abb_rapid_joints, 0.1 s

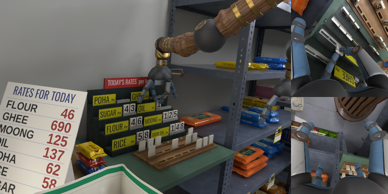R joints 25 45 -104 114 43 -97 1, 399 79 181, 0 0 -100, 0 100 0, 195, tips 0 -110 179, 109 0 179, 0 109 179, -109 0 179. L joints 49 50 -58 59 40 -90 27, 754 537 181, 0 0 -100, -87 -50 0, 12, tips 0 16 180, 129 0 170, 0 -16 180, -132 0 169. Torso joints 592. Base. Camera -397 847 436, 96 -20 -20, -19 -98 7
T_ROB_R: MoveAbsJ [25.4,44.6,-104.5,113.6,43.1,-97.2,1.1], vmax, fine, tool0;
T_ROB_R: g_MoveTo 195.4;
T_ROB_R: Set_thumb [0.0,-109.6,178.9];
T_ROB_R: Set_index [109.4,0.0,179.0];
T_ROB_R: Set_middle [0.0,109.4,179.0];
T_ROB_R: Set_ring [-109.4,0.0,179.0];
T_ROB_L: MoveAbsJ [49.1,49.6,-57.7,58.5,39.9,-90.4,27.0], vmax, fine, tool0;
T_ROB_L: g_MoveTo 12.3;
T_ROB_L: Set_thumb [0.0,16.1,179.6];
T_ROB_L: Set_index [129.1,0.0,169.9];
T_ROB_L: Set_middle [-0.1,-15.7,179.9];
T_ROB_L: Set_ring [-131.9,0.0,168.5];
Set_torso [591.8];
Set_base [0.0,0.0,0.0];

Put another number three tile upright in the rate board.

T_ROB_L: MoveAbsJ [49.2,49.6,-57.7,58.6,39.9,-90.5,27.1], vmax, fine, tool0;
T_ROB_L: Set_thumb [0.0,15.9,178.7];
T_ROB_L: Set_index [142.4,0.0,160.2];
T_ROB_L: Set_middle [-0.1,-15.9,179.0];
T_ROB_L: Set_ring [-143.7,0.0,159.8];
Set_base [0.0,-0.1,0.0];
